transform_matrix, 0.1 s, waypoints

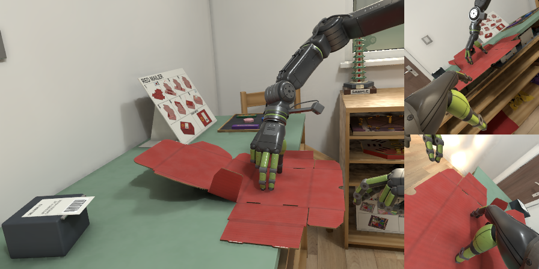R 462 -11 795, 9 2 -100, 9 100 2, 96, tips 19 -11 124, 24 100 126, 6 107 125, -10 40 66, -21 39 60. L 218 137 788, 37 -22 -90, -87 25 -42, 96, tips 15 12 123, 24 -104 125, 7 -106 125, -10 -40 66, -21 -39 59. Base. Camera 327 803 1132, 35 -90 -25, -94 -34 -10
right matrix: -0.992 0.093 0.088 0.462 0.095 0.995 0.016 -0.011 -0.086 0.025 -0.996 0.795; gripper: 0.096; thumb: 0.019 -0.011 0.124; index: 0.024 0.100 0.126; middle: 0.006 0.107 0.125; ring: -0.010 0.040 0.066; little: -0.021 0.039 0.060
left matrix: -0.313 -0.875 0.369 0.218 -0.945 0.247 -0.216 0.137 0.098 -0.417 -0.904 0.788; gripper: 0.096; thumb: 0.015 0.012 0.123; index: 0.024 -0.104 0.125; middle: 0.007 -0.106 0.125; ring: -0.010 -0.040 0.066; little: -0.021 -0.039 0.059
base: 0.000 0.000 0.000

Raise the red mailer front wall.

right matrix: -0.992 0.099 0.079 0.456 0.101 0.995 0.015 -0.015 -0.077 0.023 -0.997 0.780; gripper: 0.085; thumb: 0.025 0.000 0.126; index: 0.023 0.092 0.127; middle: 0.007 0.106 0.125; ring: -0.010 0.040 0.067
left matrix: -0.327 -0.817 0.476 0.219 -0.945 0.285 -0.161 0.106 -0.005 -0.502 -0.865 0.750; thumb: 0.016 0.012 0.123; index: 0.025 -0.107 0.124; middle: 0.006 -0.106 0.126; ring: -0.010 -0.040 0.065
